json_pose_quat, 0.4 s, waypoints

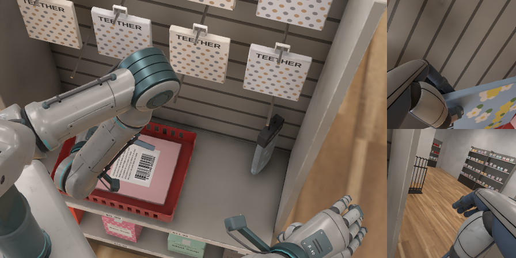R 450 -175 709, 38 31 -87, 93 -15 35, 93, tips 15 -10 122, 21 103 119, 4 105 123, -13 105 119, -28 102 98. L 312 358 288, 17 53 -83, -77 -46 -44, 9, tips 15 -31 123, 20 -54 121, 5 -54 123, -13 -55 119, -27 -55 107. Camera 88 -342 1664, 26 37 -89, 85 -53 3
{"right": {"position": [0.450, -0.175, 0.709], "rotation": [0.011, 0.714, 0.653, 0.253], "gripper": 0.093, "thumb": [0.015, -0.010, 0.122], "index": [0.021, 0.103, 0.119], "middle": [0.004, 0.105, 0.123], "ring": [-0.013, 0.105, 0.119], "little": [-0.028, 0.102, 0.098]}, "left": {"position": [0.312, 0.358, 0.288], "rotation": [0.285, -0.853, 0.435, 0.048], "gripper": 0.009, "thumb": [0.015, -0.031, 0.123], "index": [0.020, -0.054, 0.121], "middle": [0.005, -0.054, 0.123], "ring": [-0.013, -0.055, 0.119], "little": [-0.027, -0.055, 0.107]}}

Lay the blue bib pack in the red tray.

{"left": {"position": [0.317, 0.365, 0.238], "rotation": [0.244, -0.840, 0.443, -0.194], "gripper": 0.000, "thumb": [0.018, -0.057, 0.112], "index": [0.020, -0.043, 0.117], "middle": [0.005, -0.047, 0.120], "ring": [-0.013, -0.053, 0.118]}}
